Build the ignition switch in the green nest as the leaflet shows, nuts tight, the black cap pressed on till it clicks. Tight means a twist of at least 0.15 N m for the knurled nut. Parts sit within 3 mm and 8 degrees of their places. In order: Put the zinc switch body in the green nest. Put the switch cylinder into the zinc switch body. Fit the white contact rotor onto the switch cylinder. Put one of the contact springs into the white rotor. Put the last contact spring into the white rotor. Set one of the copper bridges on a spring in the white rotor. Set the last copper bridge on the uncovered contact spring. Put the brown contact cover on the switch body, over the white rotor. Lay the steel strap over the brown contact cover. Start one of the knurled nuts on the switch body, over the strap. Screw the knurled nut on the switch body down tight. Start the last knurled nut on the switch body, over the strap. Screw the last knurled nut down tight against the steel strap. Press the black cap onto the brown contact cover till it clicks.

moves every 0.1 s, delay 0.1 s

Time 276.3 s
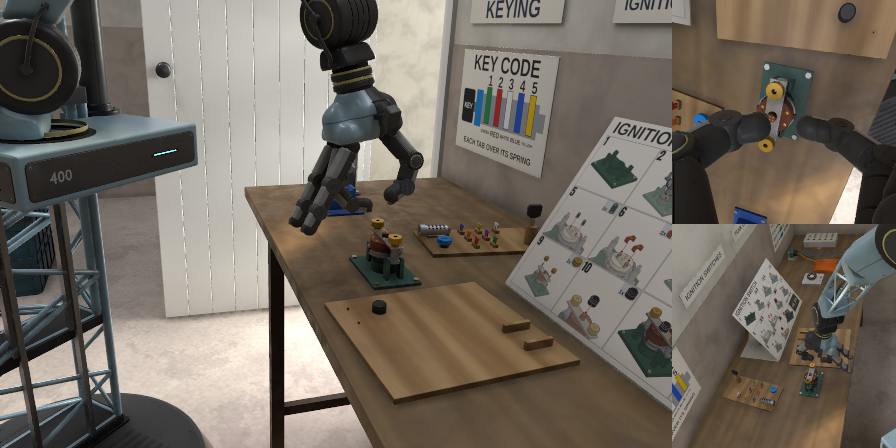C519 R520562451528596496412523458022t500476658i530625657m500521660r470623658e438404484

R501515459496490506500e528513490
R502520464498491511500e537519493
R502522469500492515500e542524496
R501525472501493516500e544529496
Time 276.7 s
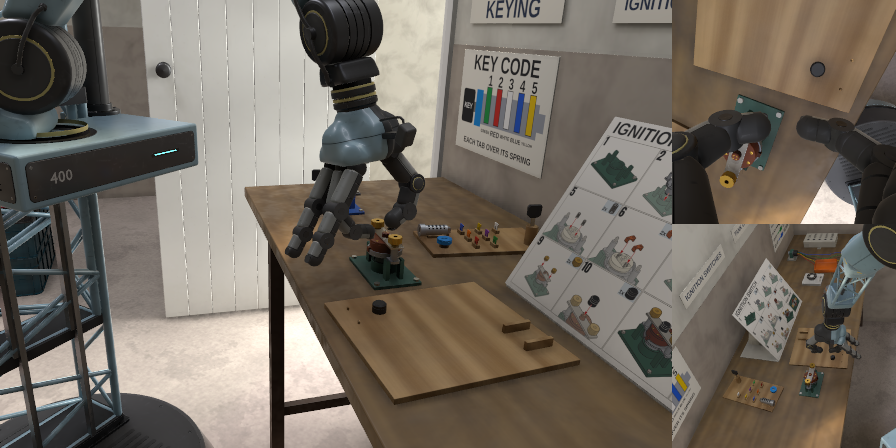C519 R520568434522597495418515445022t500476658i530625657m500521660r470623658e448409478

R501527474502493515500e544531493
R501526481502494510500e536526492
R501522489502496506500
R500513497
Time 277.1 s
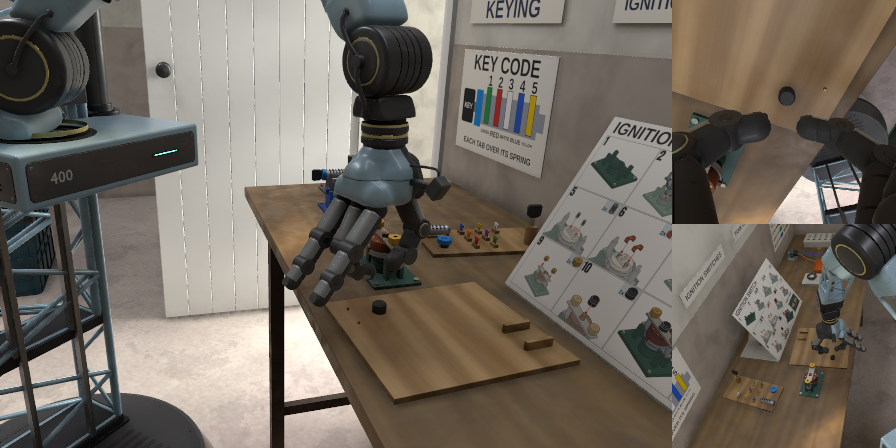C519 R520579423502600499423501437022t500476658i530625657m500521660r470623658e465421475

R500505499
hold
hold
R501506501
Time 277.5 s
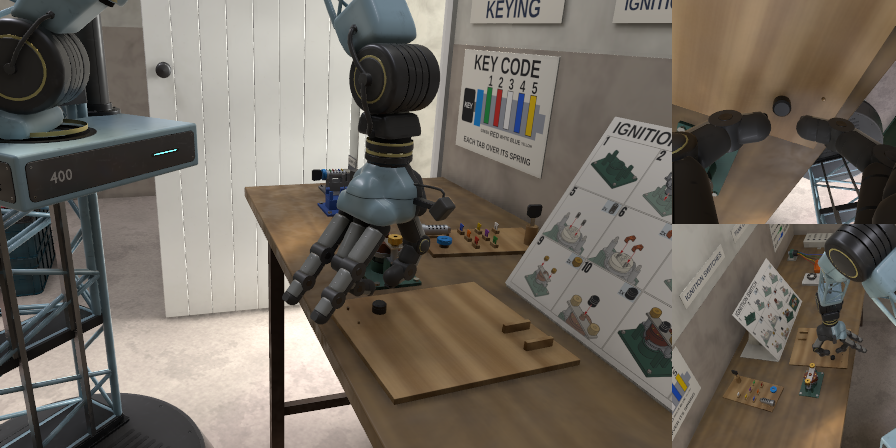C519 R520582422500600500424500436022t500476658i530625657m500521660r470623658e468423473

R501513501
R500515500
R500512499
R500507500
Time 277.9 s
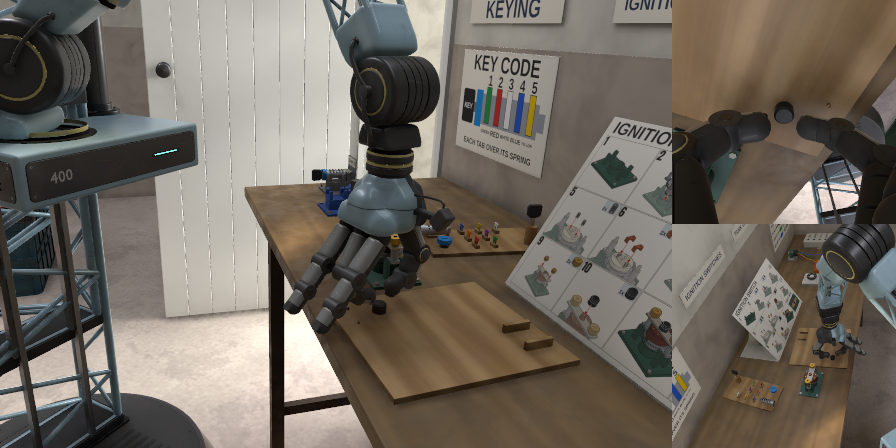C519 R520586423500600500424500436022t500476658i530625657m500521660r470623658e471426472

hold
hold
R499499500
hold
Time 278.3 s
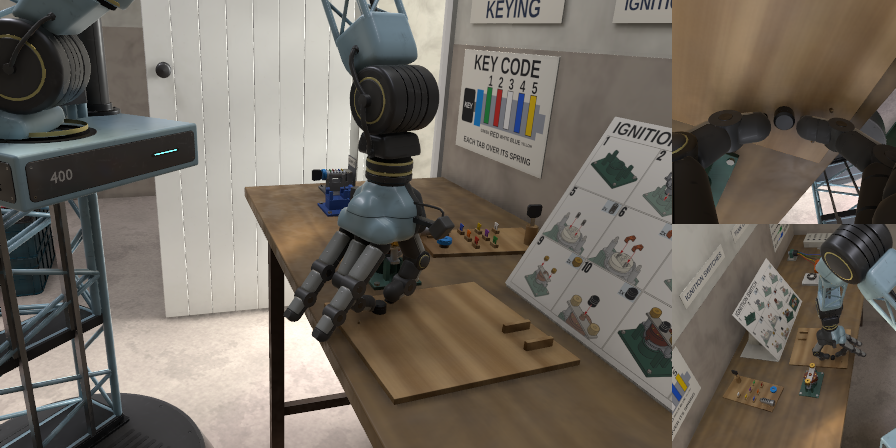C519 R520588423500600500424500436022t500476658i530625657m500521660r470623658e472427472

hold
Rt500503500m500496500
Rt500505500m500495500
Rm500495500
Rt500504500m500495500
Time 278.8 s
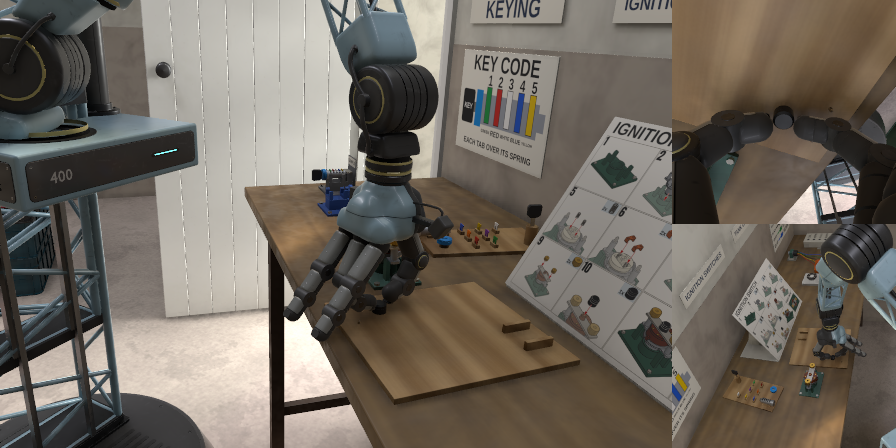C519 R520588423500600500424500436016t500479658i530625657m500518660r470623658e472426472

Rt500504500m500495500
Rt500499499m500499499
Rt500500498i500499501m500496497r500500499
Rt500502497i500495504m500493495r500497503
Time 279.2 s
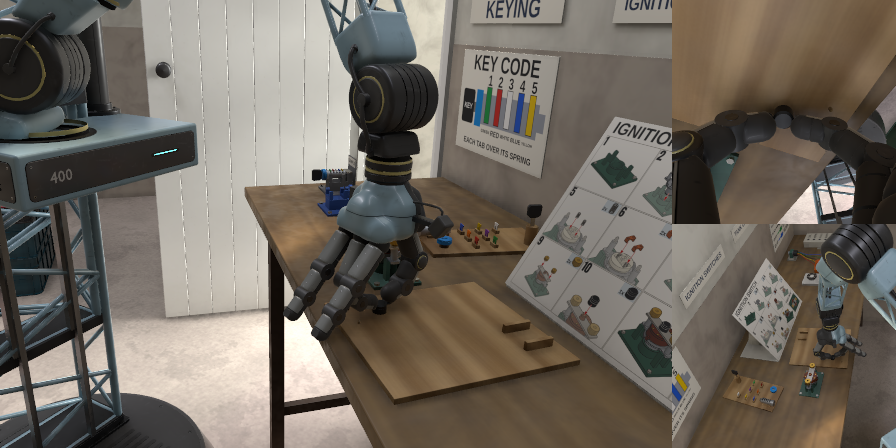C519 R520588423500600500424500436012t500480658i530625657m500516661r470623658e472426472

Rt500504498i500491508m500492496r500493506
Rm500493497r500492506
Rt500505498i500492506r500491507
Ri500492506m500492497r500492505
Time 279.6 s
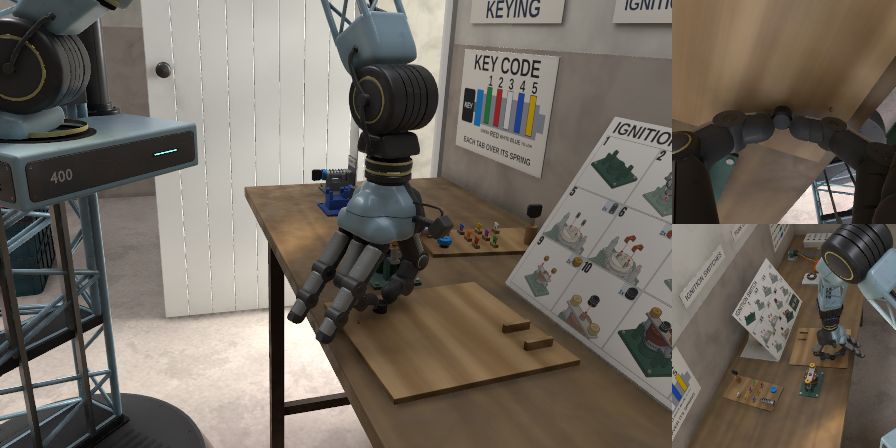C519 R520588423500600500424500436012t500480658i530617664m500515660r470615665e472426472

Rt500506497i500492506r500493505
Ri500492505
Ri500496503m500492496r500494504
R500494500r500498501
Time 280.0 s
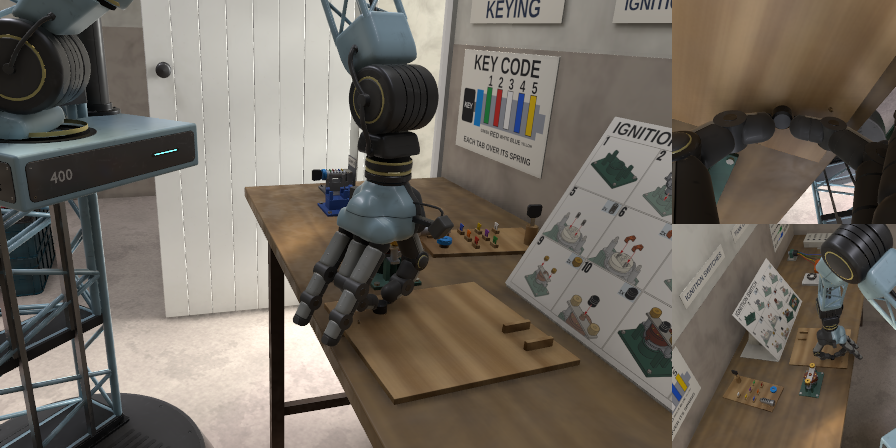C519 R520588423500600500424500436012t500480658i530607671m500515661r470608670e472426472

R500484500i500498501
R500472504500498500500i500500499r500499500
R501462511500495500500r500497501
R502461523500492500500
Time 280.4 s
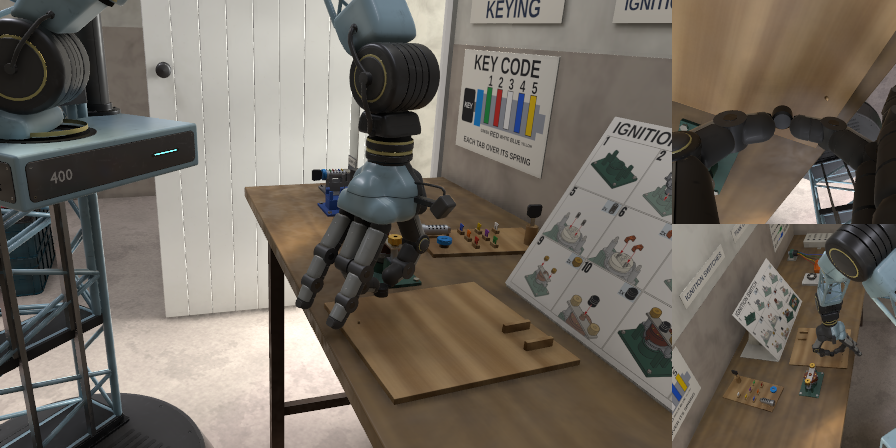C519 R520582423500600500424500435012t500480658i530603673m500515661r470605672e468423473

R503469535500490500500r500495502
R504481545500489501500r500494503
R505490551500489501500
R504496551500490500500r500495502
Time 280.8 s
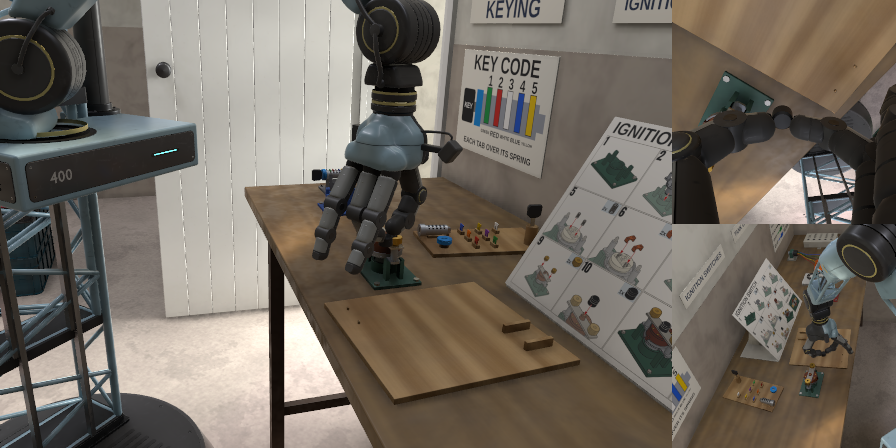C519 R522568439500600500435500424012t500480658i530602674m500515661r470599674e457415481

R504500547500490500500
R503503539500492500500
R503506530
R501506519
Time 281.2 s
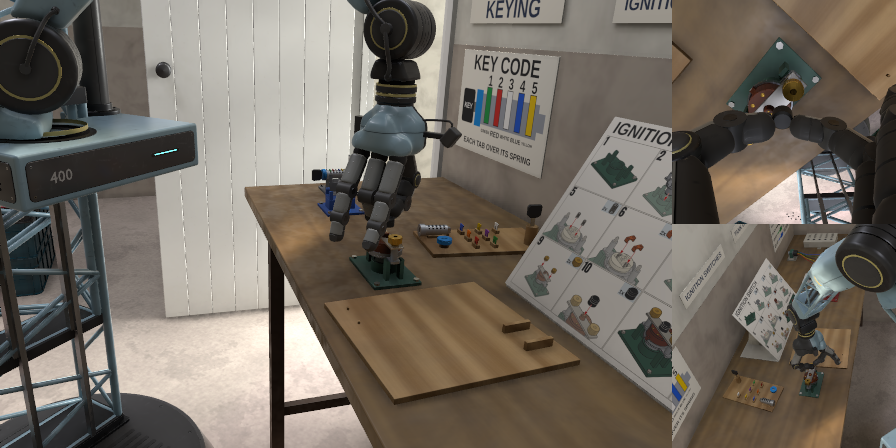C519 R524568456500600499445500417012t500480658i530602674m500515661r470595676e454414490

hold
hold
hold
hold
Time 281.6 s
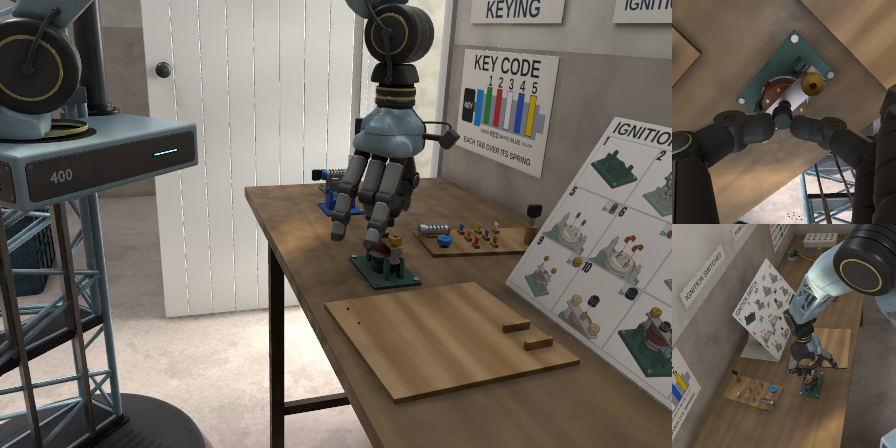C519 R525570461500600499445500416012t500480658i530602674m500515661r470595676e454415492

R499504499
R498508499500501500500
R498506499
R499502499
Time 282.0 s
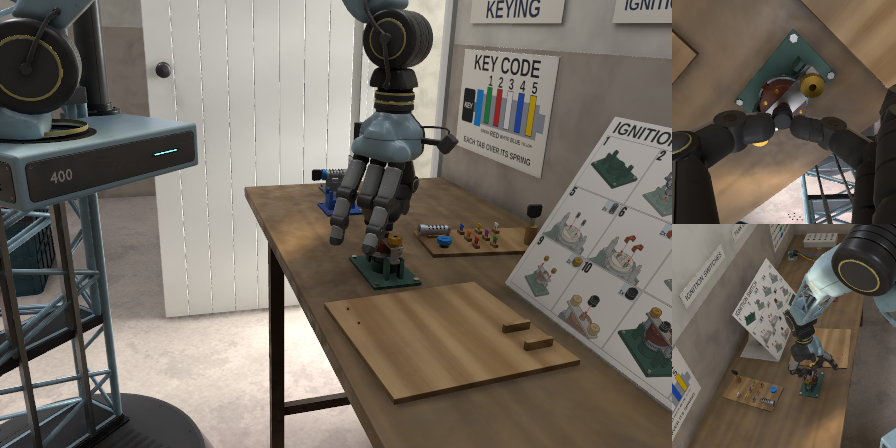C519 R524572461500600500445500417012t500480658i530602674m500515661r470595676e455415492

hold
hold
hold
R499501500
R499503500500501500500
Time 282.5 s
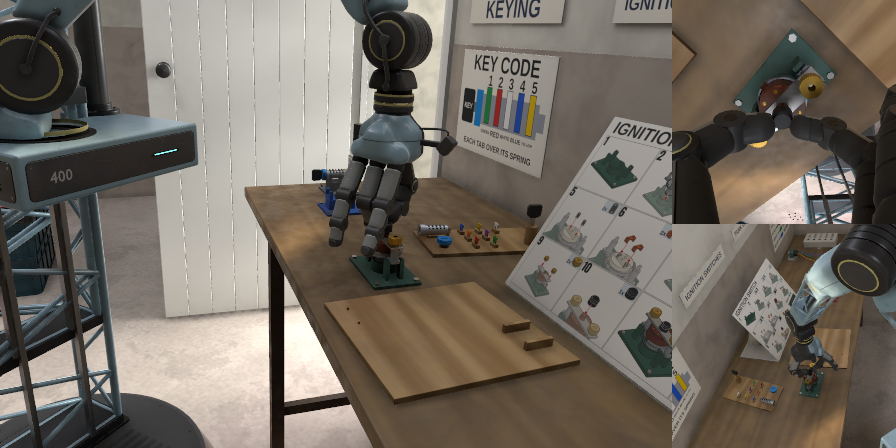C519 R524572461500600500444500417012t500480658i530602674m500515661r470595676e455415492

R500504500
R500504500
R500504500
R500504500
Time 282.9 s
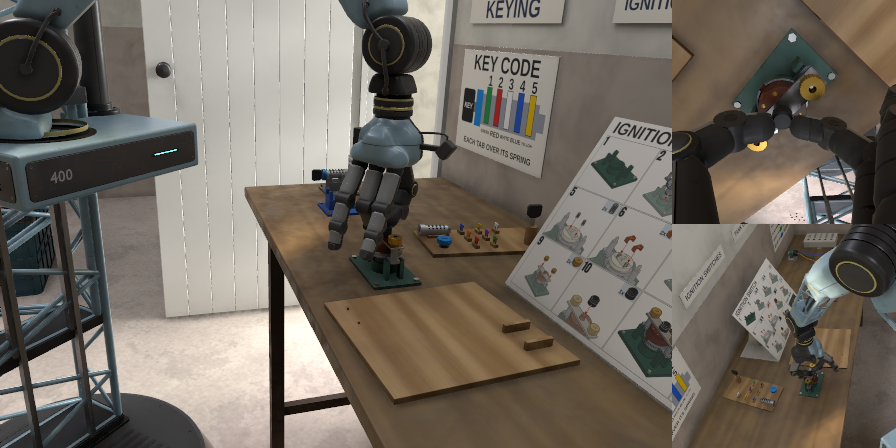C519 R524574461500600500444500417012t500480658i530602674m500515661r470595676e456416492

R500503500
R500500500
hold
hold
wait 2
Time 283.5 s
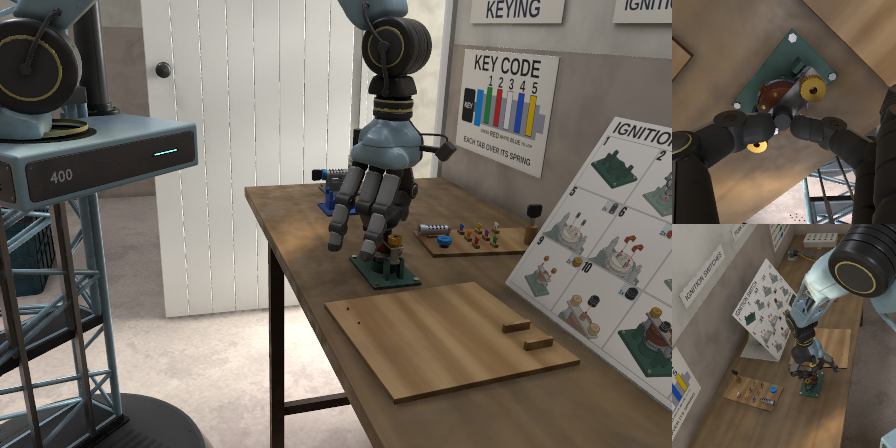C519 R524574461500600500444500417012t500480658i530602674m500515661r470595676e457416492

hold
R500503500t500506497i500507495m500489494r500502499
R500505500t500511495i500509494m500482489r500504498
R500507500t500514493i500508495m500477486r500503499
R500508500i500506496r500501500
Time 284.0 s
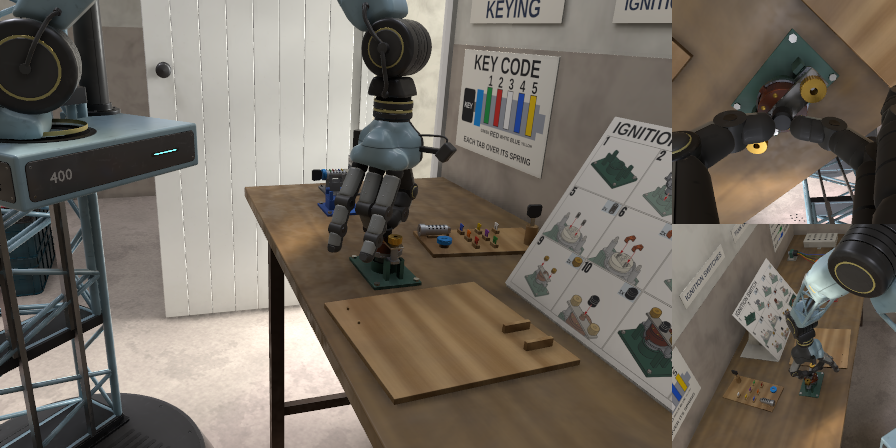C519 R524575461501600500444500417012t500480658i530603673m500515660r470597675e457417492

R500509500r500498501
R499510500t500514492
R499510500i500503498
R499509500
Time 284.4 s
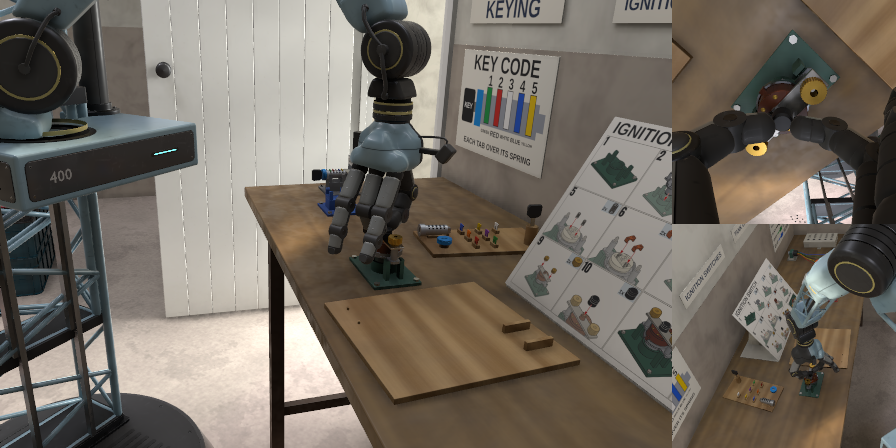C519 R524575461501600500444500417012t500480657i530604673m500516659r470596675e457417492

R499506500
R499503500
R499501500
R499500501
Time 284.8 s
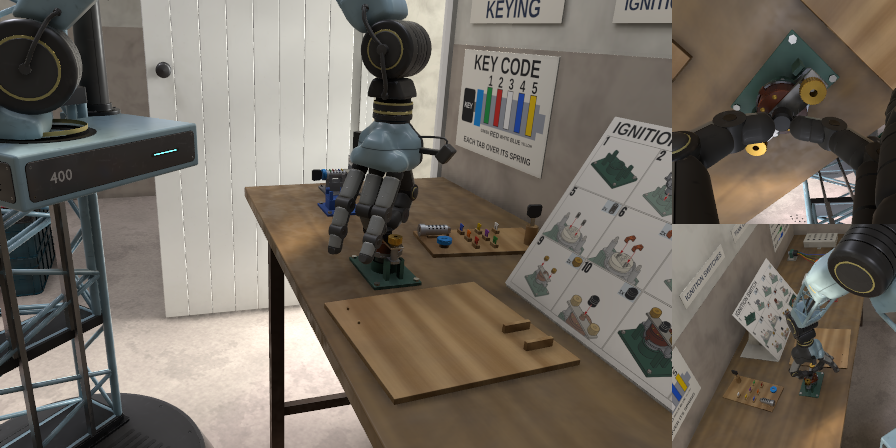C519 R524575461501600500444500417012t500480657i530605672m500515659r470596676e457417491

hold
R500500500
hold
hold
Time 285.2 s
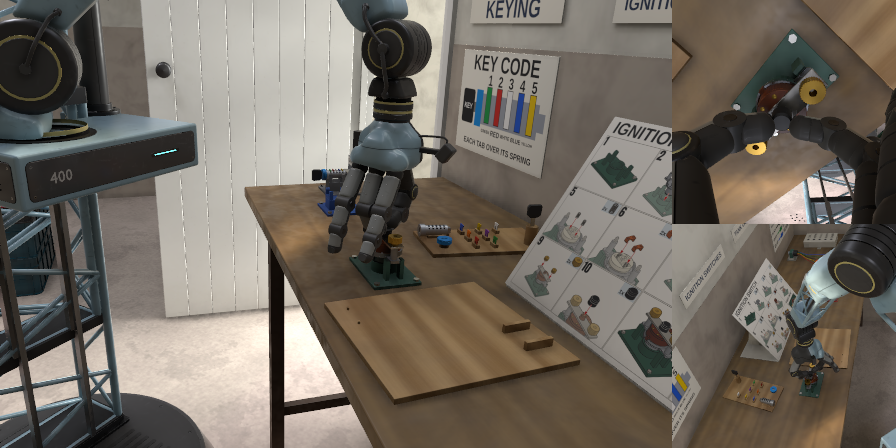C519 R524575461500600500444500417012t500480658i530605672m500515660r470596676e457417492

Rt500512493i500502498m500482489r500499501
Rt500505498i500501499m500493497r500499500
Rt500499500i500501500m500500501r500500499
Rm500501500r500501500
Rt500499500i500503498r500501500
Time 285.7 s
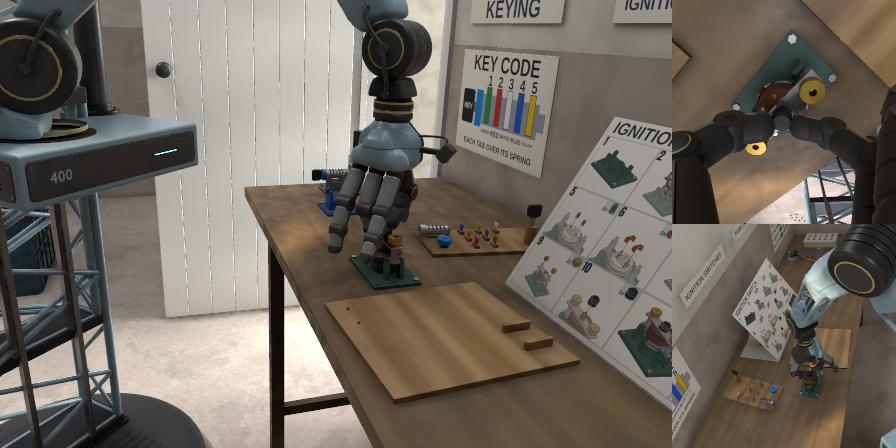C519 R524575461500600500444500417012t500480658i530602674m500515660r470594676e457417492

Rt500498500m500502500
Rt500497500m500504500r500501499
Rt500496500m500506500
Rt500498500i500506496r500508496
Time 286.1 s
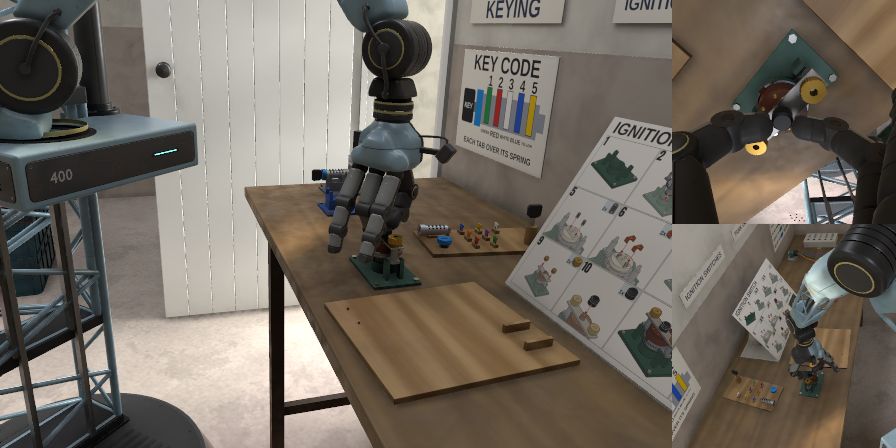C519 R524575461500600500444500417017t500477658i530605672m500518660r470596675e457417492

Ri500513491m500503500r500515492
Rm500501500r500517490
Rt500501500i500510492r500516489
R500499500i500507494r500514490
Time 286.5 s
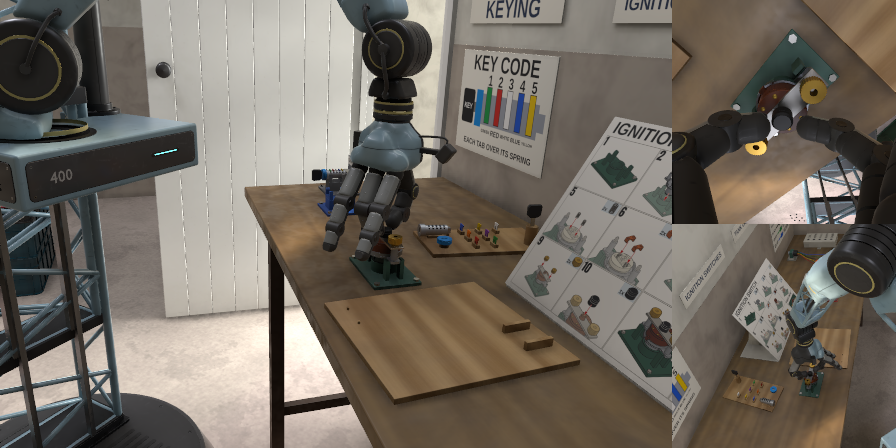C519 R524575461500600500444500417022t500476658i530616664m500521660r470611667e457417492

R500498500r500510492
R500497500i500509492r500507495
R500493500
R499488500i500505496
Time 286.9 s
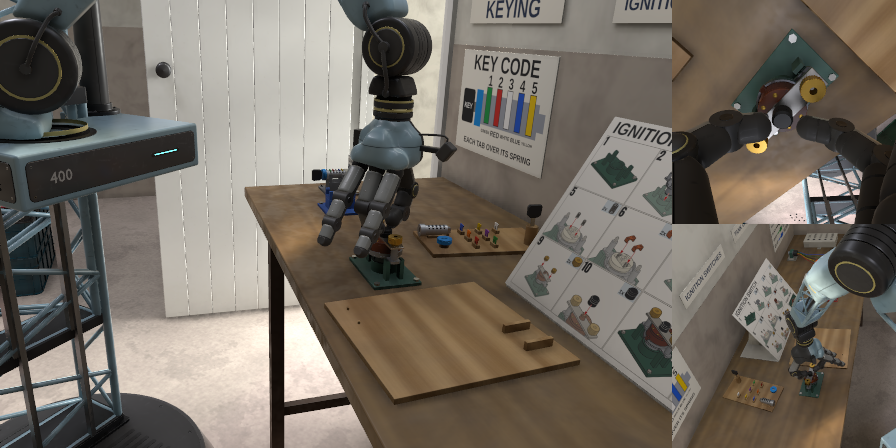C519 R524574461500600500444500417021t500477658i530620661m500521660r470623658e457416492

R499490500i500505496
Ri500503497
hold
hold
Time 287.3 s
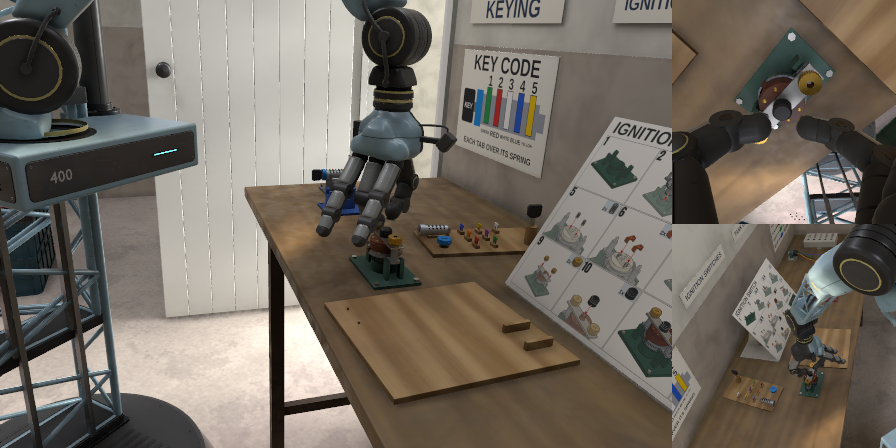C519 R524571461500600500444500417021t500477658i530623658m500521660r470624657e454415492

R500488500t500498500i500503497m500501500
R500477500500500499500t500495500m500505500
R499471500500500494500t500491500m500508500
R498471500500500490500t500489500m500511500
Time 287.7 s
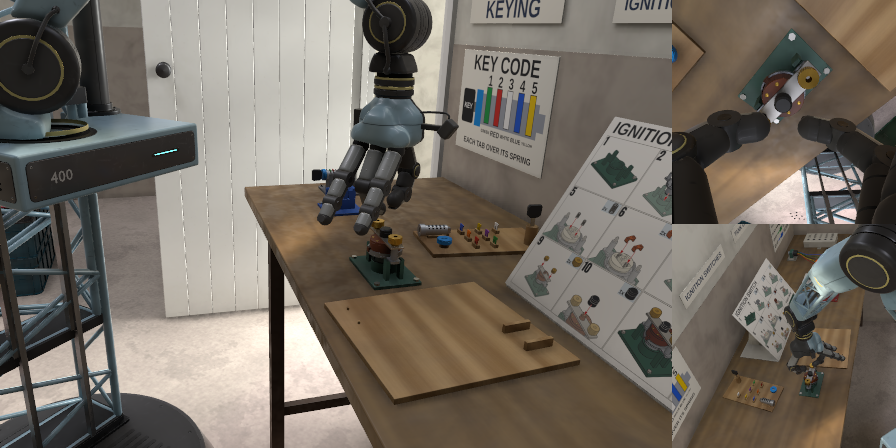C519 R524565461502600499444501417026t500474658i530622659m500524660r470624657e451413492

R498472499500500486500t500489501m500510501
R498473500499500484500
R498474500499500484500m500504501
R498474500500500485500t500498501
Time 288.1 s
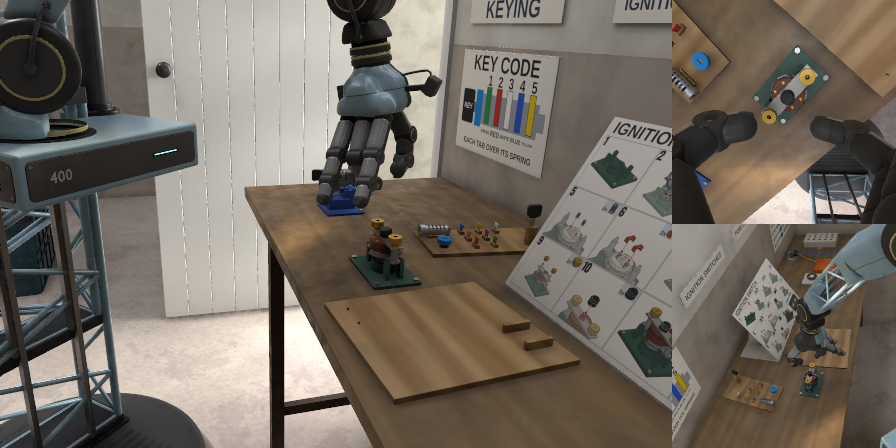C519 R524555461520598499445510417046t500464658i530622659m500534661r470624657e435403487

R498477500500500486500
R499481500500500488500
R500489500500500493500
hold
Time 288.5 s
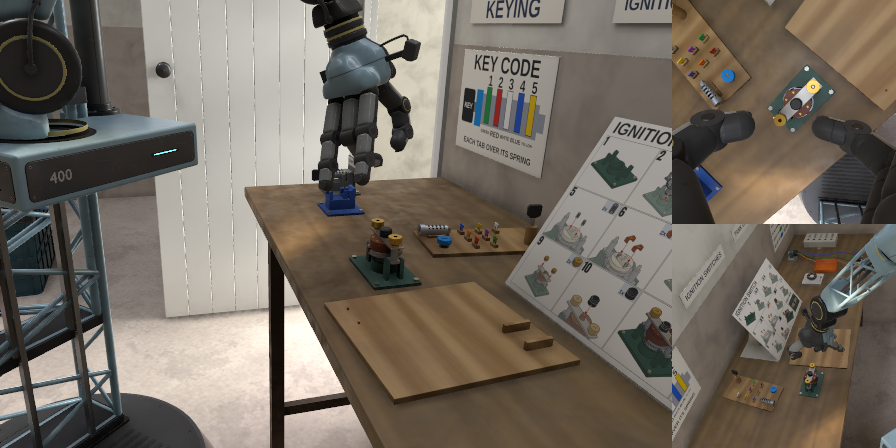C519 R523544461540592498448521417050t500462659i530622659m500535661r470624657e419397480

hold
hold
hold
R500500500
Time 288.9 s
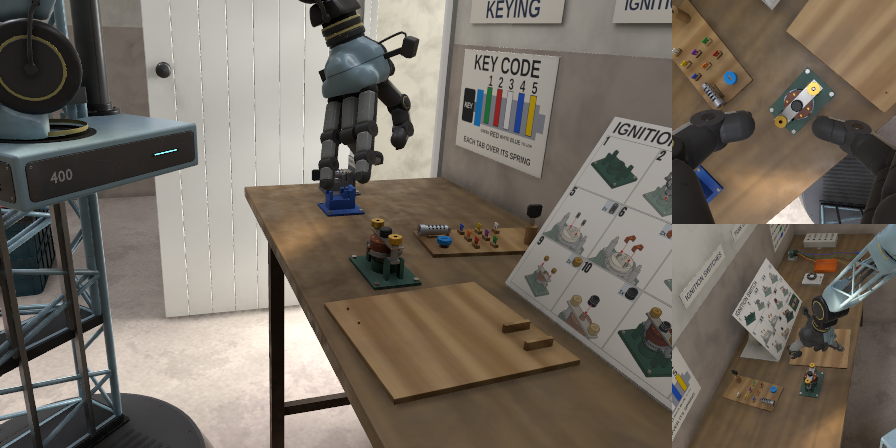C519 R523544461541591498448521417050t500462659i530622659m500535661r470624657e418397480

hold
hold
hold
hold
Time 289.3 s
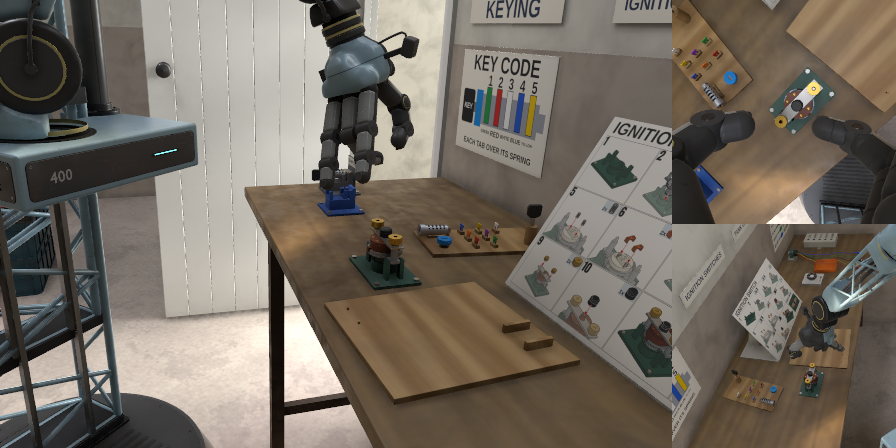C519 R524544461541591498448521417050t500462659i530622659m500535661r470624657e418397480

hold
hold
hold
hold
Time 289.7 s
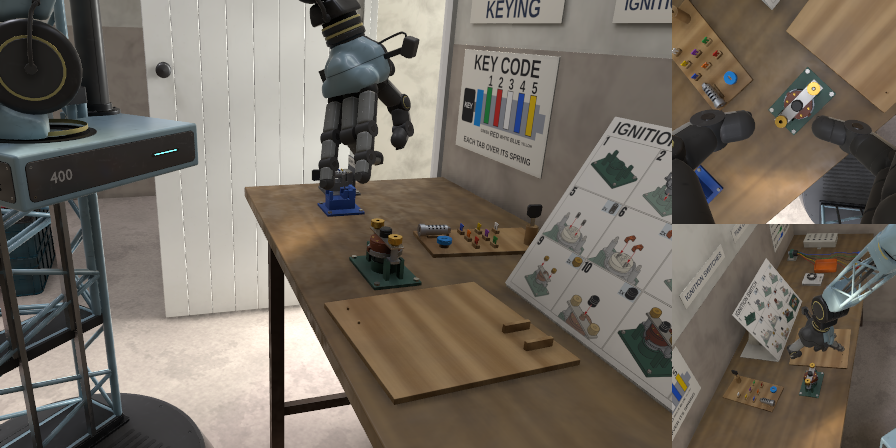C519 R524544461541591498448521417050t500462659i530622659m500535661r470624657e418397480

done
